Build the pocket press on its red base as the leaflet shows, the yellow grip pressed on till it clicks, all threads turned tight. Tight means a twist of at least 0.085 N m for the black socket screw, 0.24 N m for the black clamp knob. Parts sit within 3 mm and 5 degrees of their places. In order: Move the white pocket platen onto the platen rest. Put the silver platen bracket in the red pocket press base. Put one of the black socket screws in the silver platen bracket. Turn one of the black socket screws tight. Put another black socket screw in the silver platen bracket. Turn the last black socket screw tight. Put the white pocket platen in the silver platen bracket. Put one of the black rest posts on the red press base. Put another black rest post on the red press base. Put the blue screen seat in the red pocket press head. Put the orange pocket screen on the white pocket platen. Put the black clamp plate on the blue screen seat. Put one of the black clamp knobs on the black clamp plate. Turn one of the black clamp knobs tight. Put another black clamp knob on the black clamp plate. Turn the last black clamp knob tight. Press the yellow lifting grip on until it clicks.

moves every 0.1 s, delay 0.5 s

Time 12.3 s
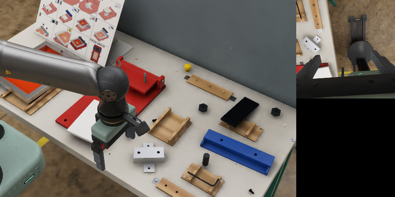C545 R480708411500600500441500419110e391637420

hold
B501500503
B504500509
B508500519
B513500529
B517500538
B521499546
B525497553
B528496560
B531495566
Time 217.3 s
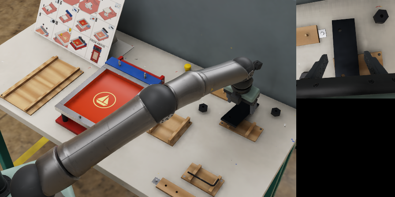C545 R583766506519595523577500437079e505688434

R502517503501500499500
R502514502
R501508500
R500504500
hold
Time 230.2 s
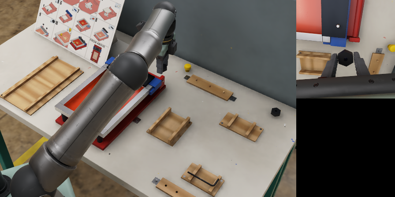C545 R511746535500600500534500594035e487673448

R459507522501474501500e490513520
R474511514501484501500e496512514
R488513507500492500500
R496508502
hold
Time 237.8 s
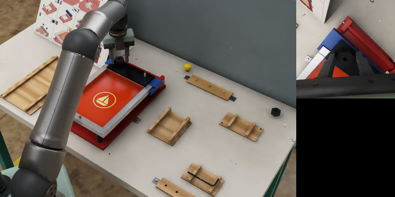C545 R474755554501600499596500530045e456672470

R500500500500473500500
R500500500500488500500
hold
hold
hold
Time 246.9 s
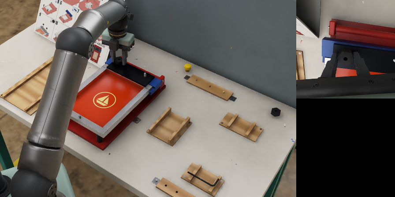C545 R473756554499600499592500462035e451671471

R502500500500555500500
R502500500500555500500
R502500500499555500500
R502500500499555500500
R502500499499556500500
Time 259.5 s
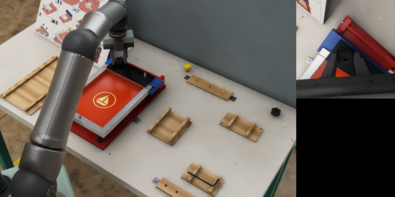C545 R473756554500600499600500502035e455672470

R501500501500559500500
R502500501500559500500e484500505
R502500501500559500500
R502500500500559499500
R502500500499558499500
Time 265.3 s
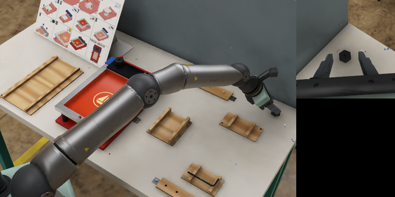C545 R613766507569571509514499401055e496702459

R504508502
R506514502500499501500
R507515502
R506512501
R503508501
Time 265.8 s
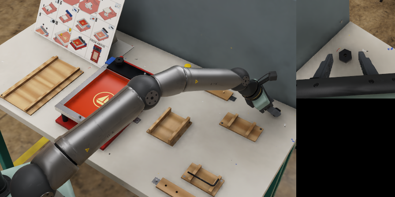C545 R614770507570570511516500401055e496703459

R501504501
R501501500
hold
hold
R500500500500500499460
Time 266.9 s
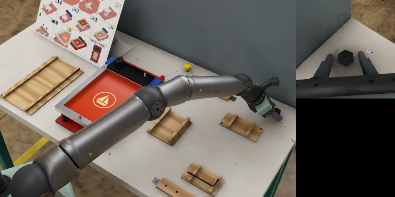C545 R618777508570571512517500401055e500712458

hold
hold
hold
hold
R498492501
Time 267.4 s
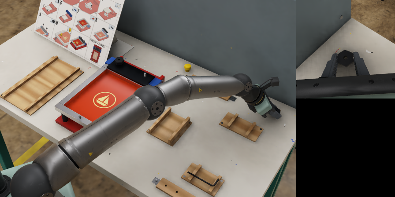C545 R617777508570571512517500401033e500712458

R492483502500499500500
R475477507500495500500
R458478511500490500500
R447479514500485500500
R442482515500481501500
R440484517500478501500
R440486517500476501500
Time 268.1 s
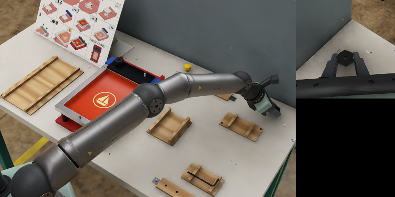C545 R617774508570571512517500401033e499708458

R440487517499474501500
R440486517500472501500
R440486517500472501500
R441486516500472500500
R440486516500471500500
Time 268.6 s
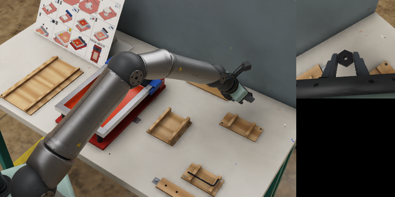C545 R591763515564570530542500409033e485676454

R440486514500472501500
R440485514501473501500
R439486515501473501500
R439488514500475501500
R439490513500478501500
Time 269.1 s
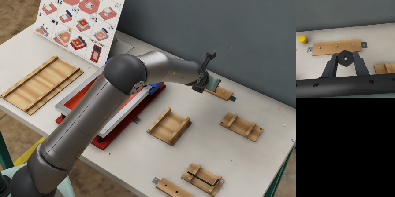C545 R554755525539571559584499445033e487662431

R444494512500482501500
R453500510500486501500
R468506508500491500500
R484510504500495500500
R495508501
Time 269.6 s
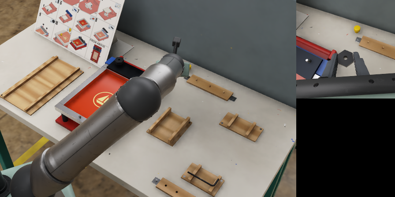C545 R523748532509571570599499488033e495665414

hold
hold
hold
R500501500
R500503500
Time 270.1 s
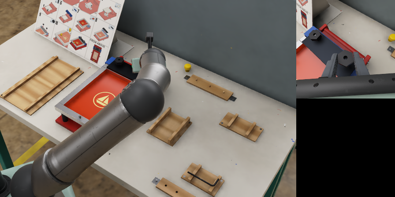C545 R498748538489571569599500516033e497667416

R501505500
R501506500
R500508500
R500510500
R500508500
R501507499499500500500
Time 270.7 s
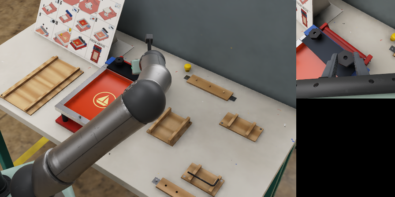C545 R497750538489571569599500516033e497668416

hold
hold
hold
R501500498499500500512
hold
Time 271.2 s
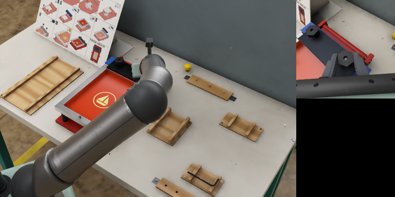C545 R498753538489571570599500516032e498669418

hold
hold
hold
hold
R499500501497493499500
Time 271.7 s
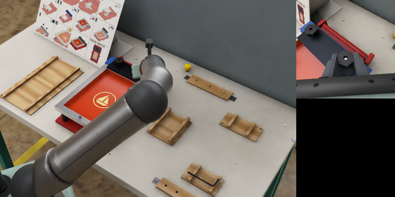C545 R498755538489571569599500516038e499670418

R499500500494485498500
R500500500491476497500
R499500499488468495500
R500501500487464492500
R499501499487462490500
R499501499488460488500
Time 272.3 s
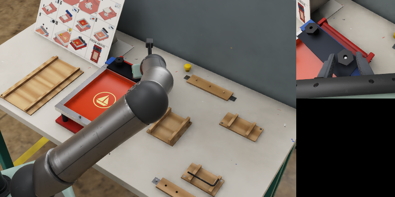C545 R498754538488572568598500517044e500671418

R499501499490459486500
R499501498493458483500
R500500498495456482500
R500500499498455481500e485497521
R501501500501454481500
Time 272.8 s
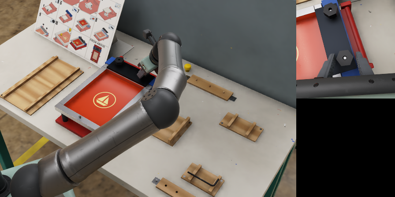C545 R497754538466587534569499572044e506686429

R501500500504452485500
R500500500504450490500e502498496
R501500500503449495500
R500500500501449499500
R500501500500458500500e506510499
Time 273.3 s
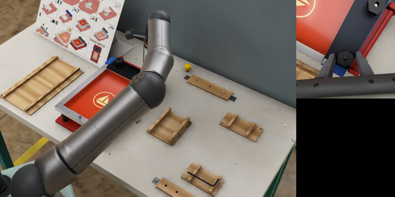C545 R497755537479598501502499600044e498689448

R500500500500470500500
R500500500500484500500
hold
hold
R500500500500500500460
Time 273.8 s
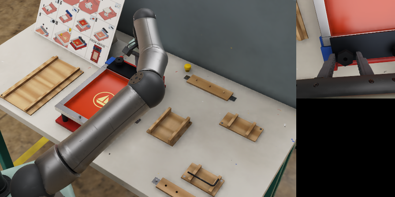C545 R498755537500600500415500553044e499689447

R500500500500500500460
R499500500500500500490
R499500500500500500490
R499500500500503501490
R499500500500515500500
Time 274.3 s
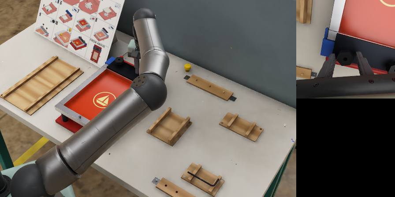C545 R498755537500600500404500526044e500691447

R499500500500530500500
R499500500500543500500e496493501
R499500500500553500500
R499500500500557500500
R499500500500557500500e492489501
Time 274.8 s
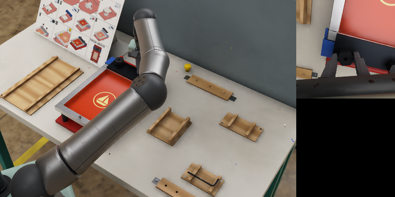C545 R498755537500600500405500531035e500691447

R499500500500556500500
R499500501500557500500
R499500501500557500500e491490502
R499500501500557500500
R499500501500557500500
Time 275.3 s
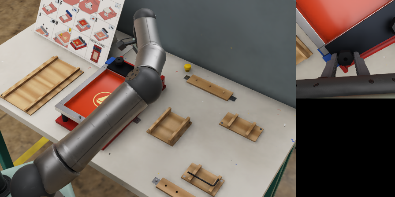C545 R498755537500600500466500594035e497685447

R499500501500557500500
R499500501500557500500e489490503
R499500501500557500500
R499500501500556500500
R499500501500556499500
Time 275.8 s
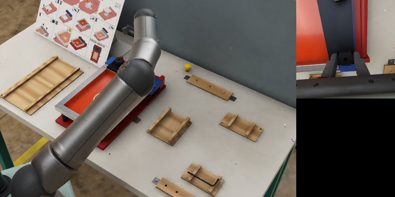C545 R498755537500600500567500574035e492680449

R499500501500557500500e488492505
R500500501500557500500
R500500501500557499500
R500500501500557500500
R500500501500556500500e488495506
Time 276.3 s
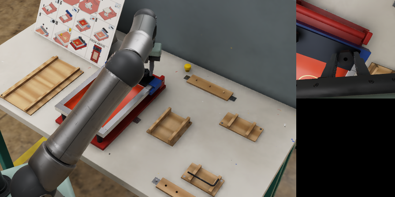C545 R498755537500600500597500475035e485673450

R500500501500557500500
R500500501500557500500
R500500501500557500500
R500500500500557500500e489496506
R500500500500557500500
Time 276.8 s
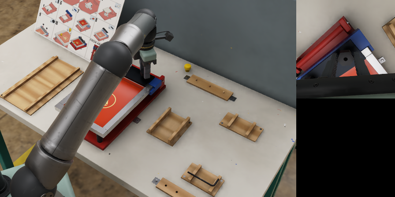C545 R498755537500600500523500403035e477669453

R500500500500557500500
R500500500500556500500
R500500500500551500500
R499500500500546500500
R499501500500540500500e473499515
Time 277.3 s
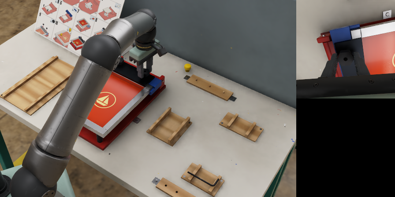C545 R498755537500600500425500434035e470666456

R499501500499530501500e458502523
R499502499499524501500e454508527
R499501500500519500510e459511524
R499500500500510500500
Re492503505
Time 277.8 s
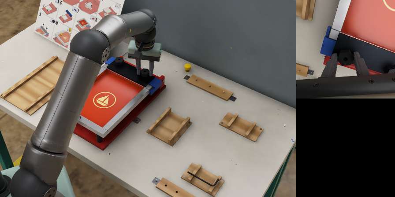C545 R498755537500600500403500525035e463664460

hold
R499501500500495500500
R500500500500483500500
R501500500500468500500
R501500500500455500500
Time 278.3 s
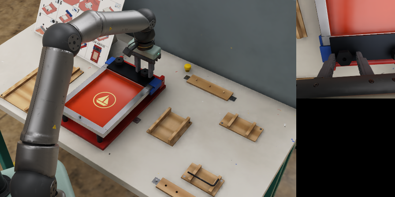C545 R497755537500600500418500557045e444667471

R500500500500447500500
R500500500500444500500
R500500500500443500500
R500499500500443500500
R500500500500444500500
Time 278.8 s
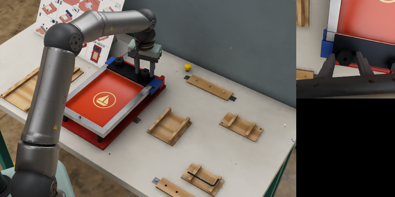C545 R498755537500600500403500525045e444667470

R500500500500444500500
R500500500500444500500
R500500500500444500500
R500500500500443500500
R500500500500443500500
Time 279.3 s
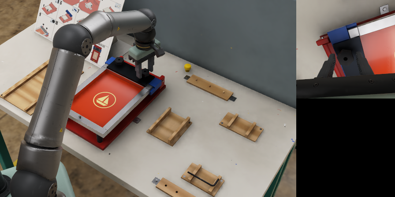C545 R498755537500600500432500427045e451665466

R500500500500444500500
R500500500499444500500
R500500500499444500500
R500500500500444500500
R500500500500443500500
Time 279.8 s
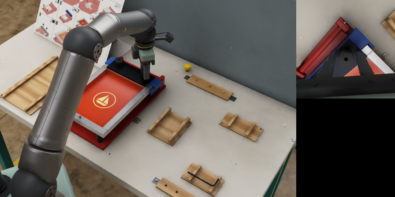C545 R498755537500600500533500405045e458664462

R500501500500443500500
R500501500500444500500
R500500499500444500500
R500500500500444500500
R500500500499444500500
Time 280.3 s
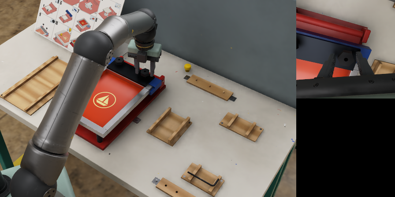C545 R498755537500600500596500473045e465665459

R500500500499443500500
R500500500500443500500
R500500500500444500500
R500500500500444501500
R500500500500444501500
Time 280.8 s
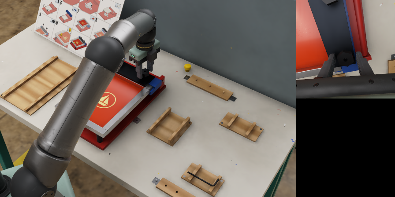C545 R498755537500600500561500579045e473667455

R500500500500444500500
R500500500500446500500
R500500500500454500500
R500500500500466500500
R500500500500483500500
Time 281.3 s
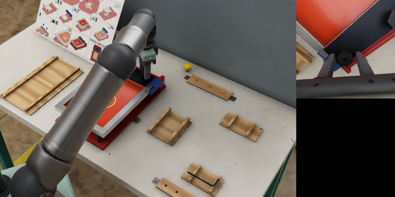C545 R498755537500600500469500595045e480670453

hold
hold
R500501500500500500460
R500500500500500500460
R500500500500500500460
